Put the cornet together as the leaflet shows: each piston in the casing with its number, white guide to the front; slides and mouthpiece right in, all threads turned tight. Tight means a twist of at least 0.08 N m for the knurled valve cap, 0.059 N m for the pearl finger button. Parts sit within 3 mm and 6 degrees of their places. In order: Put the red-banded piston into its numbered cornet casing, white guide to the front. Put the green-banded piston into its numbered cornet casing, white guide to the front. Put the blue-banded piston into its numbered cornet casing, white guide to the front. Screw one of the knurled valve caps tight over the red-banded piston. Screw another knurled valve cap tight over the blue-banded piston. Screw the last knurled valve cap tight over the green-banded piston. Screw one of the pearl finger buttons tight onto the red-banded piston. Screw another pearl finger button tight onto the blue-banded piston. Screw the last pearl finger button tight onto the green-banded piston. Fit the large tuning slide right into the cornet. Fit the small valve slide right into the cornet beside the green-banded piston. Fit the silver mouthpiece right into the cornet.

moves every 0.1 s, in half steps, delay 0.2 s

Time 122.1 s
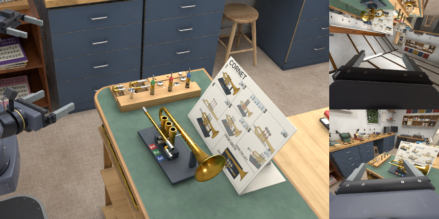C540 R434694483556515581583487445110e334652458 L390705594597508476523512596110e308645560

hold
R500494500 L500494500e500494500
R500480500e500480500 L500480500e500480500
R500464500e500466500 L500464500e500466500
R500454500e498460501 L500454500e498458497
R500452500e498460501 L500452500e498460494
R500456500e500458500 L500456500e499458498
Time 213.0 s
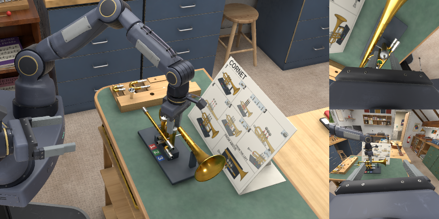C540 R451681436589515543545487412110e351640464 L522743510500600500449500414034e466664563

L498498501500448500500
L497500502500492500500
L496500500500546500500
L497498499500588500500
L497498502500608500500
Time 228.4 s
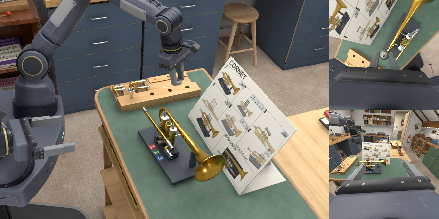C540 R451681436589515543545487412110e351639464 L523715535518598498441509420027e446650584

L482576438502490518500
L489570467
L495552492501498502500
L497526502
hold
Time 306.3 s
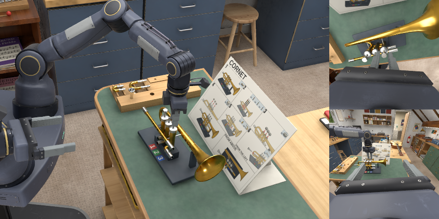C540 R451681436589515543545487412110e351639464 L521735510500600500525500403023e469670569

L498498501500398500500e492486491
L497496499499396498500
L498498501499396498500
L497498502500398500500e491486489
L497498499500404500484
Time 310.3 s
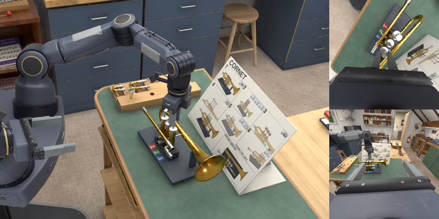C540 R451681436589515543545487412110e351639464 L521735510500600500546500589023e476687573

L497500499500392500500
L497498499500392500500e494488499
L498498501500392500500
L498498501500392500500e494488499
L498498501502398499485
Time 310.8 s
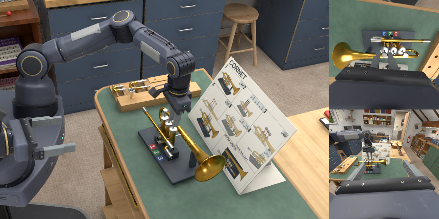C540 R451681436589515543545487412110e351639464 L521735510499600500450500587023e475683573

L497498499502438499500
L498498501500486500500
L497498502500534500500e503510505
L498500501500568500500
L498500501500584500500
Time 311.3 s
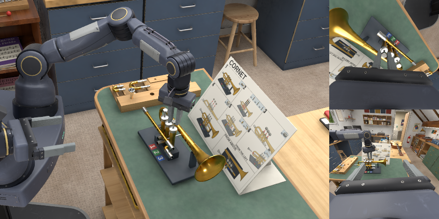C540 R451681436589515543545487412110e351639464 L521735510500600500413500549016e474680572

L498500501500584500500
L497500499500572500500e504514502
L498500501500556500500
L498498501500534500500
hold
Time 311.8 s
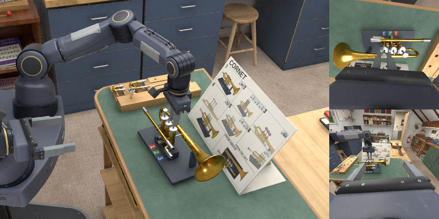C540 R451681436589515543545487412110e351639464 L521735510500600500465500594016e475683573

hold
L497498502500482500500
L497498502500464500510
L497498499500474500507
L497498499500492500500
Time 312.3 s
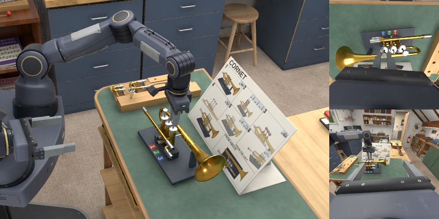C540 R451681436589515543545487412110e351640464 L521735510500600500465500594016e475683573

hold
hold
L498500501
hold
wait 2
L497466502500494500500e496490498
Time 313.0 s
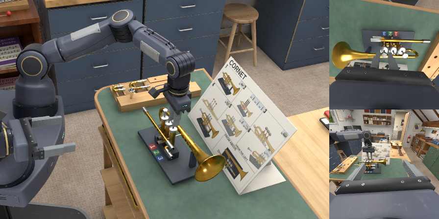C540 R451681436589515543545487412110e351640464 L521735510500600500458500591023e474683573

L495436508499484498509e489476502
L488436534495462489500e473462540
L479456561491440482516e454456581
L476478574487430475500e439458598
L479492575484430475507e430462596
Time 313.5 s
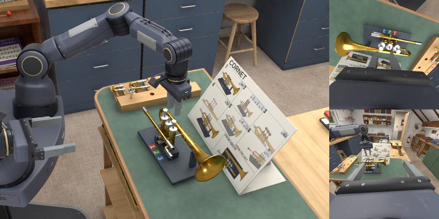C540 R451681436589515543545487412110e352639464 L520724515505600499440504580038e472678576

L478502570483432477500e428464581
L477508569481430481506e427466568
L474512571481428488500e429468556
L473514569482428495507e437472542
L474518571481426500500e440474533
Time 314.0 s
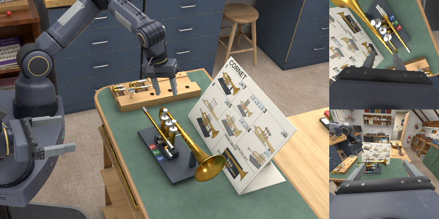C540 R451681436589515543545487412110e352639464 L514724535529596495407530524052e452667600

L474522568481426503506e445478525
L473524566482426505500e448478519
L473526566482426502507e447478514
L473526566482426502500e450478510
L474530564482428502505e457480506
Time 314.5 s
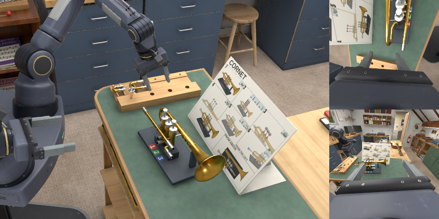C540 R451681436589515543545487412110e352639464 L507730554531595500416527453071e436660608

L473534562483428503500e465486505
L473538562484426508500e475494506
L472542560485428517500
L471546556485430521500
L473554550486430523500
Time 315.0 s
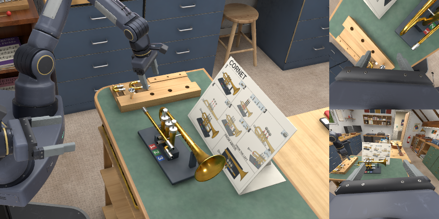C540 R451681436589515543545487412110e352639464 L500740571525597504466513407077e425656610

L474560545487432525500e522532519
L480572536489432521500
L484580524493438516500
L490566511498464508500
L497546502
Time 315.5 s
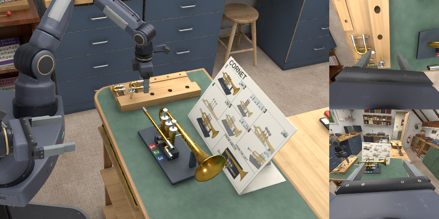C540 R451681437589515543545487412110e352639464 L493757584502600500530500404077e429662614

L497524499
hold
hold
hold
hold
hold
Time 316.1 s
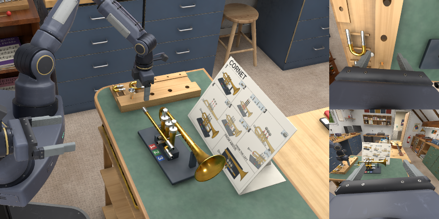C540 R451681437589515543545487412110e352639464 L492766584500600500539500408077e433667616

L501498497
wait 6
L497506499
L499514498
L500520500e508518509
L500524500
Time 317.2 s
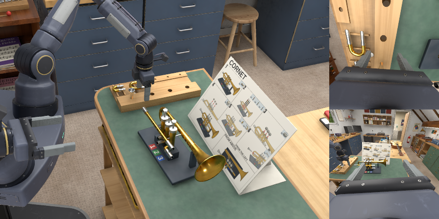C540 R451681437589515543545487412110e352639464 L493766584500600500539500408077e434667616

L499524498
L501522497
L499518498
L497514499
L499510498
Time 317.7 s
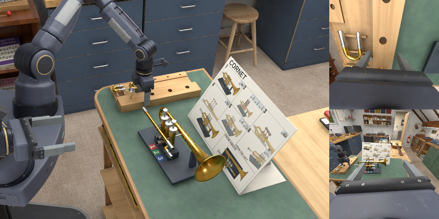C540 R451681437589515543545487412110e352639464 L493773584500600500539500408077e436671617

L499508498
hold
hold
hold
L497498499
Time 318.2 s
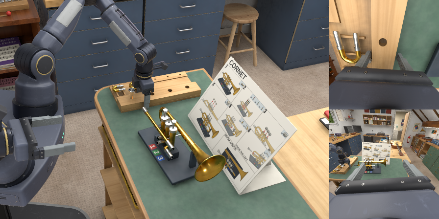C540 R451681437589515543545487412110e352639464 L493776584500600500539500408077e438673617

L493498497
L491498496
L489498498
L491498496
L490500495
L492500495
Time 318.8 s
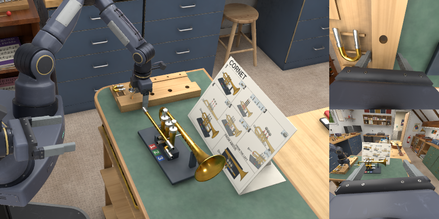C540 R451681437589515543545487412110e352639464 L491776584500600500539500408076e437672617

hold
L497498499
hold
hold
hold
hold
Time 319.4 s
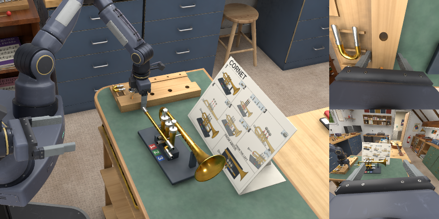C540 R451681437589515543545487412110e352639464 L490776583500600500539500408076e436671617

L502470499
L503442501500504500485e475472494
L501434502500528500500e469474500
L498444504500556500473e472484504
L494450506500568500500e473486505
L491458508500570500475e471490506
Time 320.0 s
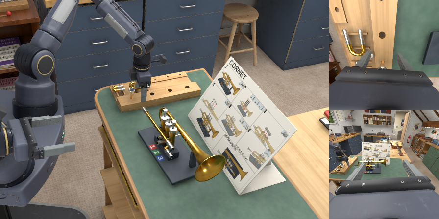C540 R451681436589515543545487412110e352639464 L491765583500600500524500403070e432667616

L487462513500570500500e469492508
L481464515500572500500e468492509
L476472518500572500500e466494510
L473484522501572502486e465500512
L473504522501570502500e473510517
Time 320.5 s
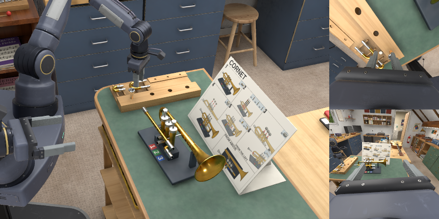C540 R451680437589515543545487412110e352639464 L487754587501600500459500409038e424664618

L477522519500570500500e481520522
L484538512500566500500e494532525
L492548505500558500500e505540523
L496548500500534500500e511534517
L498540501e512526511
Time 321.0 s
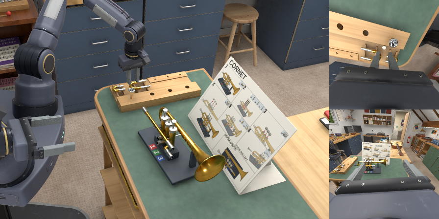C540 R451681437589515543545487412110e352639464 L482759592500600500412500452024e417668623

L499520498
L499504498
hold
hold
hold
hold
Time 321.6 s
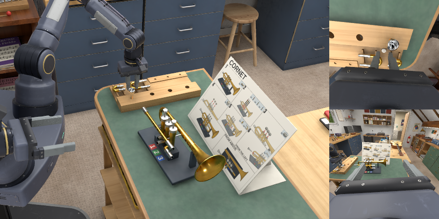C540 R451681437589515543545487412110e352639464 L481766592500600500408500461024e419674626

hold
L499510498
L499520498
L499526498
L501528497500502500500
L499526498
L499518498
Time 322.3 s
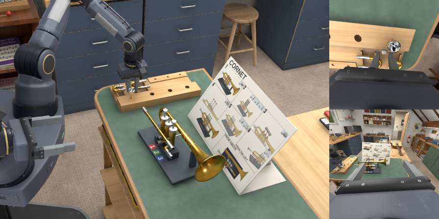C540 R451681437589515543545487412110e352639464 L481770592500600500408500461024e421676627

L499512498
L499506498
L500502500
hold
hold
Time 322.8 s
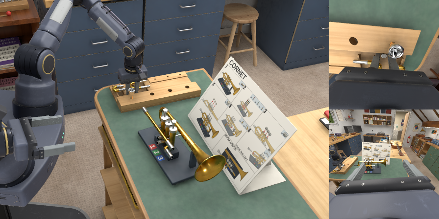C540 R451681437589515543545487412110e351639464 L482775592500600500408500461024e423679627

L499498498500500500485
hold
hold
hold
hold
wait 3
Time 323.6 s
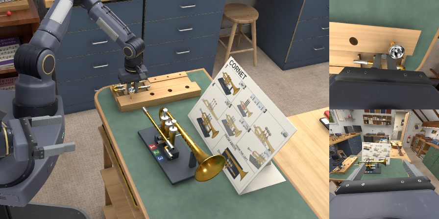C540 R451681437589515543545487412110e352639464 L482775592500600500408500461016e423679627

L497468499e488484496
L501434497502496499500e476462489
L506412487502488492500e473444477
L513404473504480483500e473432468
L527402452505476473500e477426456
L539404435505472466500e486428447
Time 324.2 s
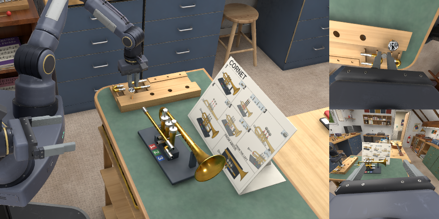C540 R451680437589515543545487412110e351639464 L483760590504600501410504456016e419671625

L544414420500470469500e502446451
L546424412491470478500e519464462
L549430405485468484500e539482468
L547440402481468493500
L546448397481468496500
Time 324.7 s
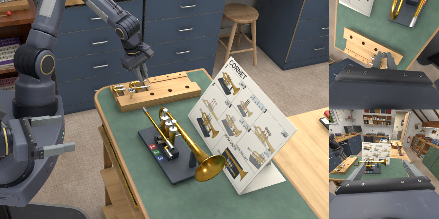C540 R451680436589515543545487412110e351639464 L494737570528596505430524433016e418655612

L549452394480468498500
L548458392483468506500e591520457
L543466392486468516500e605532445
L543478392491470527500
L540490394496472535500
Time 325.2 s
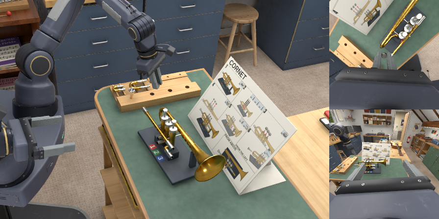C540 R451681436589515543545487412110e351639464 L508724542526597498454510412016e438656603

L535512402501474532500
L527532424504480521500
L514542455502488511500e543536452
L501538487501494502500e518524491
L498522501
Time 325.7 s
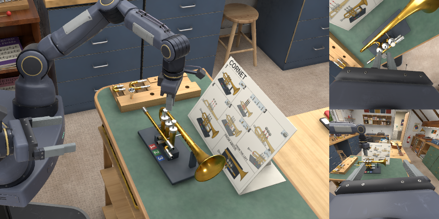C540 R451681436589515543545487412110e351639464 L518727517500600500475500403016e465667578

hold
hold
L498498501
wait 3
L498502501
L498504501
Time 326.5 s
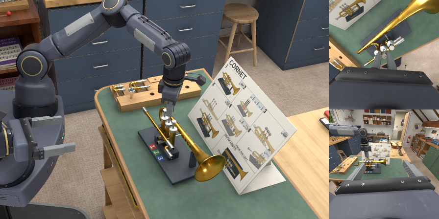C540 R451681436589515543545487412110e351639464 L518731517500600500477500403016e467670577

L498508504
L498510504
L497510502
L497508499
L497506499
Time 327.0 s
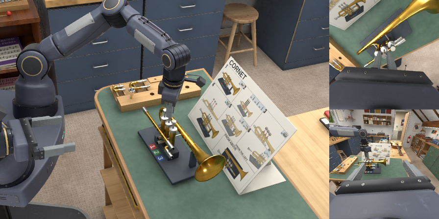C540 R451681436589515543545487412110e351639464 L518733517500600500477500403016e467671577

L498504501
L498502501
hold
hold
L497498499500546500500
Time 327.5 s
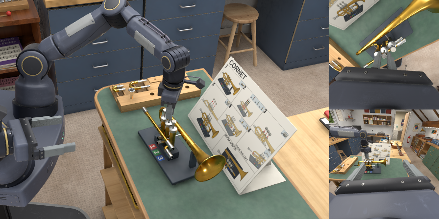C540 R451681436589515543545487412110e351639464 L518735517500600500477500403016e468671577

L498498501500594500500e510520508
L498498501500608500500
L498498501500608500500
L497498499500610500500e509522506
L498498501500610500500
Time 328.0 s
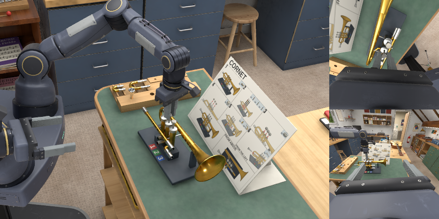C540 R451681436589515543545487412110e352639464 L518735517500600500422500437016e469674579

L498500501500610500500
L497500499500602500510e508520505
L498498501500566500507
L498498501500520500500
L498498501502468499500
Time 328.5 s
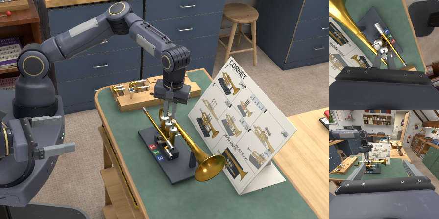C540 R451681436589515543545487412110e351639464 L518735517500600500405500530016e471680580

L497498499502430499500
L497498499500414500500e495488496
L498498501499410498500
L498500501499412498500
L497498499500410500500e495488496
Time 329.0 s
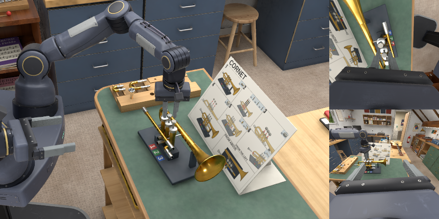C540 R451681436589515543545487412110e351639464 L518735517500600500401500483023e470678579

L497498499500412500500
L498498501500412500500
L498498501500410500500e494484494
L498498501500418500485
L498498501500448500500
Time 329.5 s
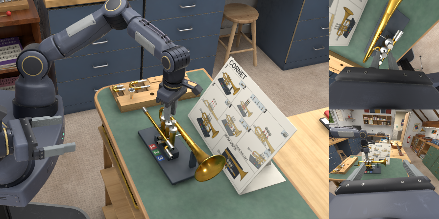C540 R451681436589515543545487412110e351639464 L518735517500600500448500415023e468673578

L497498499499492498500
L497500499499546498500
L498500501500588500500e510522508
L498500501501608502500
L498498501500610500500
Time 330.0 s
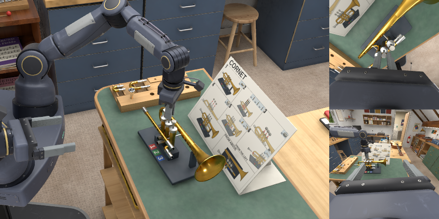C540 R451681436589515543545487412110e352639464 L518735517500600500454500411016e468671578

L498498501500610500500e509522506
L497498502500608500500
L498500501500608500500e508520505
L498500501500604500510
L498498501500564500508
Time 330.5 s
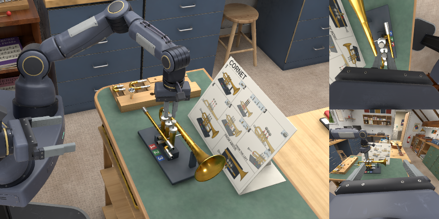C540 R451681436589515543545487412110e351639464 L518735517500600500400500495016e470677580

L498498501500520500500
L498498501502470499500e500500500
L497498499502430499500
L497500499500412500500
L497498499500412500500e493488497
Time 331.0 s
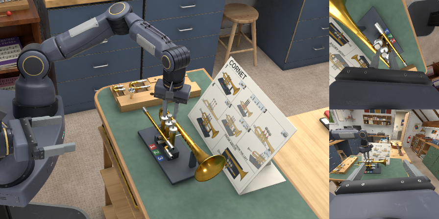C540 R451681436589515543545487412110e351639464 L518735517500600500401500516024e471680580

L498498501500410500500
L498498501500412500500
L498498501500412500500e493486497
L497498499500410500500
L497500499500412500500
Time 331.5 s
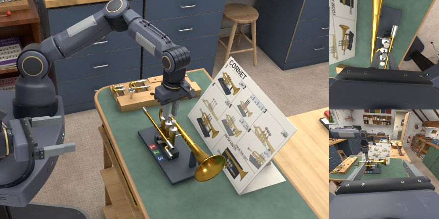C540 R451681436589515543545487412110e351640464 L518735517500600500423500437024e469675579

L498498501499418498484e493486497
L498498501499448498500
L498498501500490500500
L497498499500546500500
L497498499500588500500e509518506
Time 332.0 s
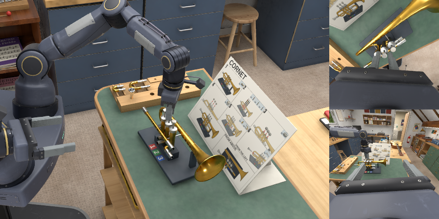C540 R451681436589515543545487412110e351639464 L518735517500600500476500403024e468672578

L497500502500606500500
L497500502500610500500
L498500501500612500500e510524505
L498500501500610500500
L498500501500610500500e510524505
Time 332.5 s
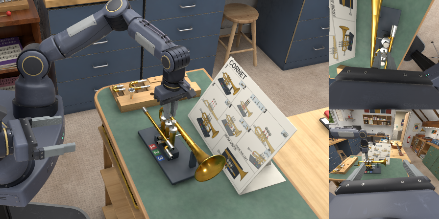C540 R451681436589515543545487412110e351639464 L518735517500600500411500454015e469675579

L498500501500602500510
L498500501502568499508
L498500501502518499500
L498498501500468500500
L498498501500430500500e496492498
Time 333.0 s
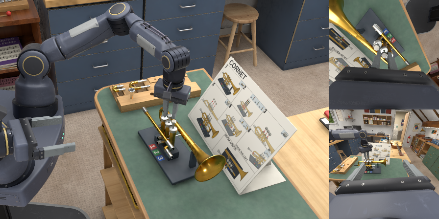C540 R451681436589515543545487412110e352639464 L518735517500600500406500534025e471680580

L497498499500412500500
L497498499499410498500
L498496501499412498500e494486499
L498498501500412500500
L498500501500412500500
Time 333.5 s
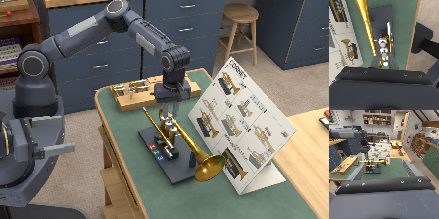C540 R451681436589515543545487412110e351639464 L518735517500600500406500466023e470677579

L497498499500408500500e494486494
L497498499500410500500
L498498501500418500484
L498498501500450500500
L497498499500492500500
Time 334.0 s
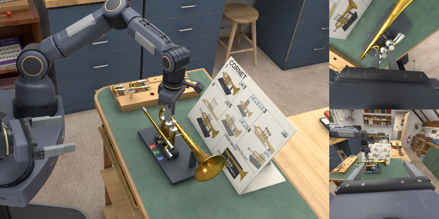C540 R451681436589515543545487412110e351639464 L518735517500600500463500407023e468673578

L498498501500546500500e506514506
L498498501500590500500
L498500501500606500500
L498500501500610500500e508522509
L498500501500610500500
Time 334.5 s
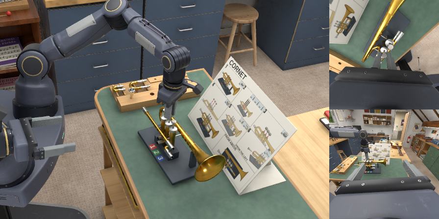C540 R451681436589515543545487412110e351639464 L518735517500600500437500423015e469674578

L498500501500610500500e509522506
L498500501500612500500
L497500502500604500500
L497500502500562500500e505514504
L498500501500522500500
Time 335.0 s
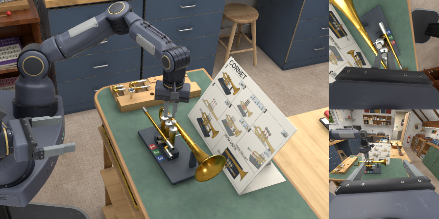C540 R451681436589515543545487412110e351639464 L518735517500600500401500515015e471679580

hold
hold
L497500499500502500510
L497500499500498500508
L498500501500466500500
L498498501500430500500
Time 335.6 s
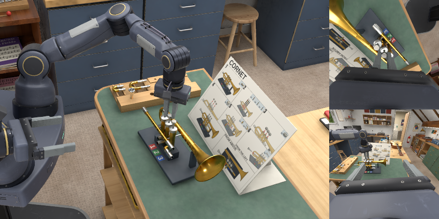C540 R451681436589515543545487412110e351639464 L518735517500600500406500534015e471681580

L498500501502412499500e495486496
L498500501502410499500
L497498499500408500500
L496496500499410498500e493484497
L497498499499410498500
